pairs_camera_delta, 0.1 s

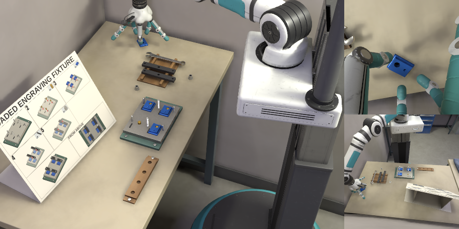R -131 -332 2234, -1 72 69, 0 -69 72, 58, tips 0 -37 146, 113 -36 130, 21 30 146, -21 30 146, -109 -35 133. Base. Camera 1364, 1 -72 -70

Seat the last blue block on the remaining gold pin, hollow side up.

position x=+0 y=+1 z=-1 grip=-1 thumb thumb_x=+0 thumb_y=+1 thumb_z=+0 index index_x=+0 index_y=+0 index_z=+0 middle middle_x=+0 middle_y=+0 middle_z=+0 ring ring_x=+0 ring_y=+0 ring_z=+0 little little_x=-4 little_y=-1 little_z=-4 | base forward=+0 left=+0 turn_left=+0.0
